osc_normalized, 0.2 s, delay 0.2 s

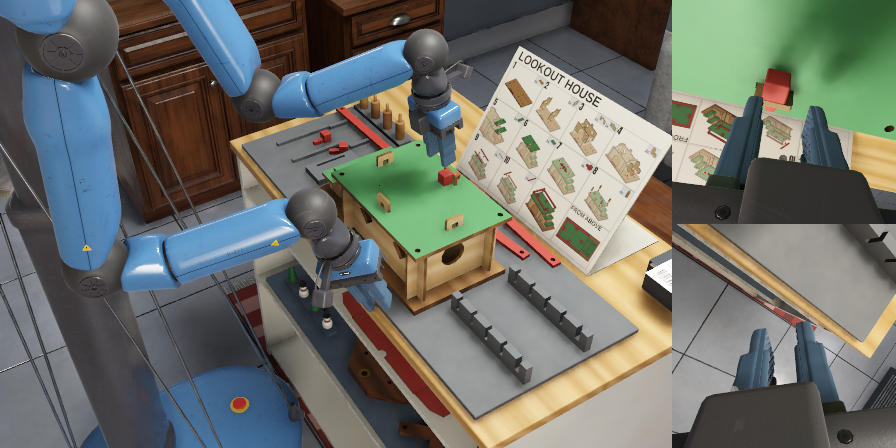R 432 -146 148, 42 9 -90, 90 -19 40, 20. L 555 159 221, 16 8 -98, -57 82 -2, 32. Base. Camera 430 -1030 1063, -5 76 -65, 100 3 -5

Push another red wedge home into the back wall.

[0.000, 0.000, 0.000, 0.000, 0.000, 0.000, 0.58, -0.031, 0.115, -0.005, -0.044, -0.049, 0.220, 0.15, 0.000, 0.000, 0.000]
